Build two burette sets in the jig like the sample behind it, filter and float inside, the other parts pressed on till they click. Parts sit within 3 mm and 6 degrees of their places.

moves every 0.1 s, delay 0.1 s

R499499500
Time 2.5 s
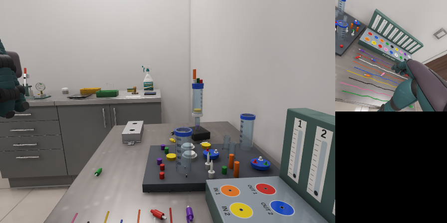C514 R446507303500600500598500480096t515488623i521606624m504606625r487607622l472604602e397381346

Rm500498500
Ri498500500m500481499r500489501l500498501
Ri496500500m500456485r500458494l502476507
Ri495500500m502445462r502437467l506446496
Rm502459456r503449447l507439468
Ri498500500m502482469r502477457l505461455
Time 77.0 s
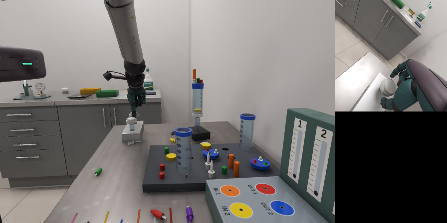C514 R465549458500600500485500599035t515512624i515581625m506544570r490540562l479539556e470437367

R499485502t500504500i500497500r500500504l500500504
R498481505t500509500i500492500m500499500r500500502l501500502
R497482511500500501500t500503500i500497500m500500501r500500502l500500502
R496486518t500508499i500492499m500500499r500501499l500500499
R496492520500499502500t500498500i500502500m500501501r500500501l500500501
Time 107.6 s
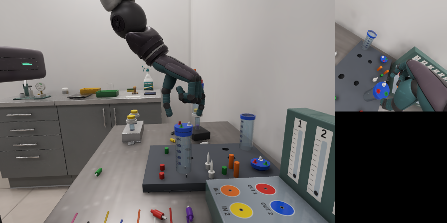C514 R511524365502600500599498489037t515511625i515582626m507544574r490540565l478539560e445395355

R509463498
R512476497t500504500i500495500
R513491497
R513508497
R512524497i500498500
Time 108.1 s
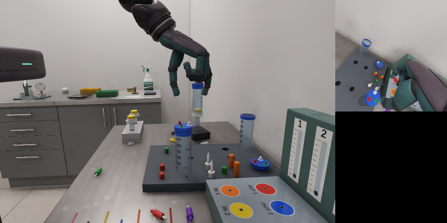C514 R515514364501600501599499489032t515514625i515578626m507543574r490540566l478539560e437389363

R509534497t501506499i501493499m500500498r500500499l501501499
R505537498501501500500t500502500i500497500m499500500r500501500l501500500
R502533499i500502500r500500501
R500526499m500500501r500500501
R500518500500500500500t500499500
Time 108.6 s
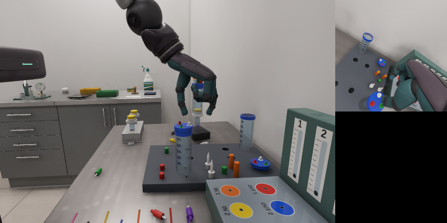C514 R519526364500600502599500488028t515517625i515576625m506543574r490540566l479539560e447397357

hold
hold
hold
hold
R498501499
R498503498
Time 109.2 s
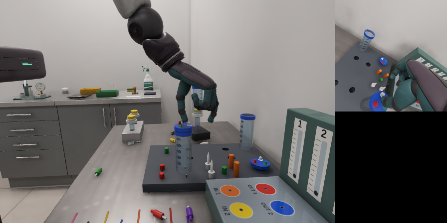C514 R519530364500600502599500488029t515516625i515578625m506543574r490540566l479539560e450400356

R498506498
R499507499
R499505499
hold
hold
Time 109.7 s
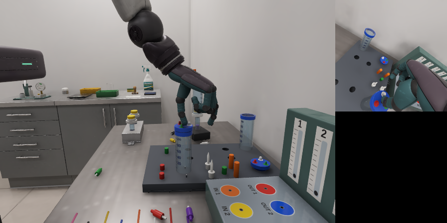C514 R519532364500600502599500488030t515515624i515578625m506543574r490540566l479539560e451402355

R499506499
R499509499t500501500
R498513499
R498516500
R497517500t500503500
R497515500500500499500
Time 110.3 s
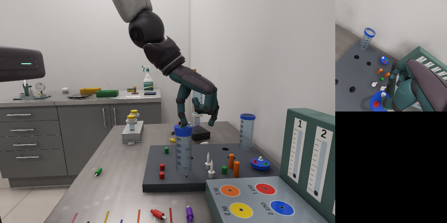C514 R519532364500600502599501488032t515514624i515578625m506543574r490540566l479539560e452402355

R497511500t501505501
R497507500
R497504499t501505501
R497502500
R498501499
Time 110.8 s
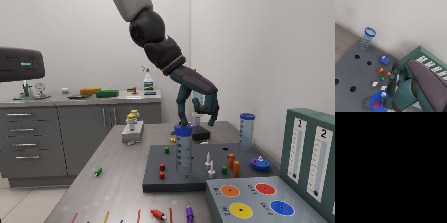C514 R519532364499600503599502488030t515515624i515578625m506543574r490540566l479539560e452402355

Rt501504500
R499501499
hold
hold
hold
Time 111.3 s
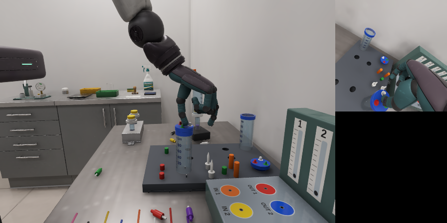C514 R519532364500600503599501488028t516517625i515578625m506543574r490540566l479539560e452402355

R498500500t500502500
hold
R499498500
R499496499t500501500
R497491498t499500500
R492486497t499498500e490489498
R482480494500502499500e483482496
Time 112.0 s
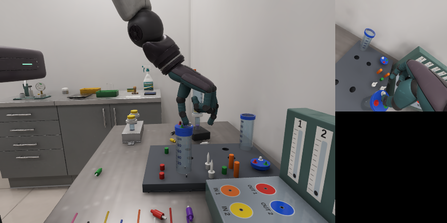C514 R519531364500600502599500488027t515518625i515578625m506543574r490540566l479539560e451401355

R471479491499503499500t500498500e478479493
R463485488499504499500e479481488
R459496487499504499500t500506500i500494500e485488483
R460514487499505499500t500512500i500488500
R464531488499505499500t500505500i500494500
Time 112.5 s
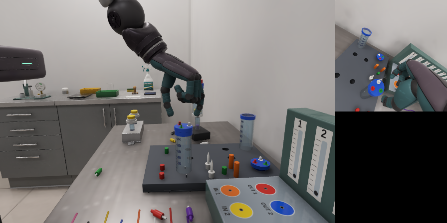C514 R508525360502600501599499484027t515517625i515577625m506543574r490540566l479539560e443394351

R470547491499506498500t500506499i500495499m500500499r500500499l500501499
R477556493499506498500t500503500i500496500m500501500r500501500l500501500
R484559496499506498500t500505499i500495499
R489557498500506498500t501509498i501490498m500500497r500500498l500500498
R493551499500505498500t500502500i500498500m499500500r500499500l500499500
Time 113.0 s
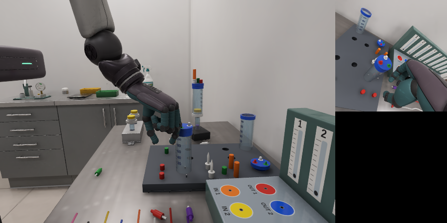C514 R497542356504600499597496476012t515528624i516566625m506544574r490541566l479540560e454407343

R495543499499504499500t500505499i500495499m500500499r500500499l500500499
R497534499t500499501i500502501m500500502r500500501l500500501
R498525500t499497501i499504501r500500501
R498515499t500495501
hold
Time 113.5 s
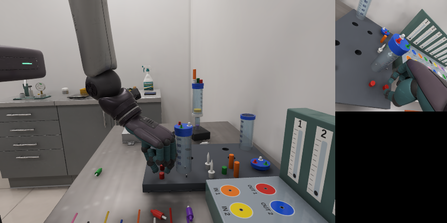C514 R496560356505600498596495472007t515531624i516563625m506543574r490540565l479539559e464424341

R499502499
hold
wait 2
R499499500t500503499i500497499
R500499501t500508498i501492498m500500498r500501498l500500499
Rt500504500i501496500m500500501r499500500l501500500
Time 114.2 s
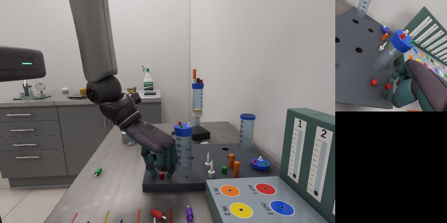C514 R496562356505600498596495472011t515529624i515565625m506544574r490540566l479539559e465426341

Ri500498501m500500501r500500501
Rt500500501i500499501l500500501
Rt500502500i500496500
Rt500503500i501495500
Rt500504500i501495500
